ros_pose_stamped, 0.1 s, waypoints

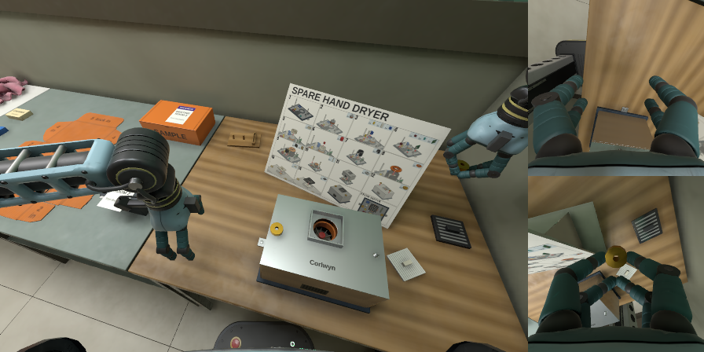R 441 -438 1042, 0 -1 -100, -67 -74 0, 22, tips 19 -19 131, 19 20 131, -19 6 126, -19 -6 126. L 322 168 967, 0 0 -100, 100 0 0, 87, tips 19 52 132, 19 -52 131, -19 -51 131, -19 52 131. Base. Camera 129 0 1394, 63 1 -77, 1 -100 0
right_pose: {position: {x: 0.4410, y: -0.4379, z: 1.0421}, orientation: {x: 0.933, y: -0.360, z: 0.003, w: 0.002}}
right_gripper: {position: 0.0220}
right_thumb: {thumb_x: 0.0188, thumb_y: -0.0187, thumb_z: 0.1307}
right_index: {index_x: 0.0186, index_y: 0.0196, index_z: 0.1310}
right_middle: {middle_x: -0.0186, middle_y: 0.0064, middle_z: 0.1264}
right_ring: {ring_x: -0.0186, ring_y: -0.0058, ring_z: 0.1263}
left_pose: {position: {x: 0.3217, y: 0.1684, z: 0.9671}, orientation: {x: -0.707, y: -0.707, z: 0.000, w: 0.003}}
left_gripper: {position: 0.0871}
left_thumb: {thumb_x: 0.0185, thumb_y: 0.0517, thumb_z: 0.1315}
left_index: {index_x: 0.0186, index_y: -0.0515, index_z: 0.1313}
left_middle: {middle_x: -0.0186, middle_y: -0.0514, middle_z: 0.1314}
left_ring: {ring_x: -0.0186, ring_y: 0.0520, ring_z: 0.1313}
base: {forward: 0.0000, left: 0.0000, turn_left: 0.000}

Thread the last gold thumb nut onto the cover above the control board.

right_pose: {position: {x: 0.4307, y: -0.3980, z: 1.0321}, orientation: {x: 0.993, y: -0.120, z: -0.003, w: -0.001}}
right_gripper: {position: 0.0076}
right_thumb: {thumb_x: 0.0188, thumb_y: -0.0066, thumb_z: 0.1261}
right_index: {index_x: 0.0186, index_y: -0.0023, index_z: 0.1220}
right_middle: {middle_x: -0.0186, middle_y: 0.0011, middle_z: 0.1239}
right_ring: {ring_x: -0.0186, ring_y: -0.0007, ring_z: 0.1232}
left_pose: {position: {x: 0.3222, y: 0.1692, z: 0.9669}, orientation: {x: -0.707, y: -0.707, z: 0.000, w: 0.002}}
left_gripper: {position: 0.0877}
left_index: {index_x: 0.0186, index_y: -0.0518, index_z: 0.1312}
left_middle: {middle_x: -0.0186, middle_y: -0.0517, middle_z: 0.1313}
base: {forward: 0.0004, left: -0.0003, turn_left: 0.000}
